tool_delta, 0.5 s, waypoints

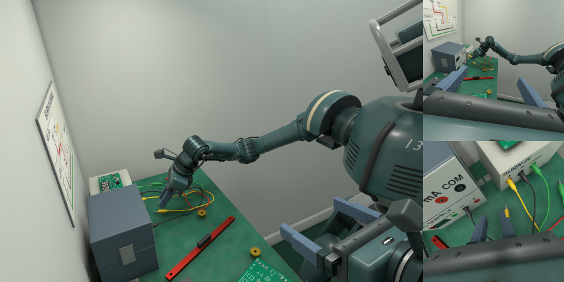R -164 504 626, -54 84 -6, -12 0 99, 27. L 164 287 304, -45 21 87, 88 -3 47, 110. Base. Camera 586, -1 43 90, 100 2 0

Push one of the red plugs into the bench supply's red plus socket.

R474601489462498557500 L500500500 B500500500
